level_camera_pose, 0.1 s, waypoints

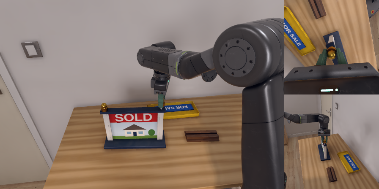R 71 443 621, 0 100 0, -26 0 -97, 28. Camera 682, -2 54 84, 100 3 0
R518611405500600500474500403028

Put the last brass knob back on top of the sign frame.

R518614405500600500474500404000
